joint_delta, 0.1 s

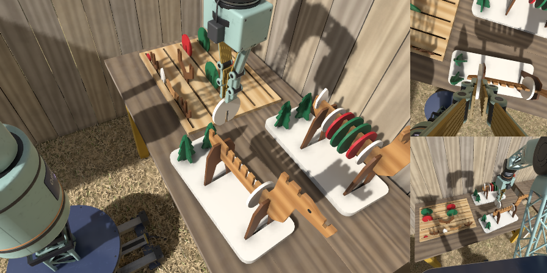R joints 20 21 109 2 50 -30, 659 -220 380, 1 2 -100, 16 -99 -2, 7. Torso joints 128. Base. Camera 336 -698 875, 31 57 -76, 89 -46 1

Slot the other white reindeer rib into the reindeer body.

R529509505487487506493
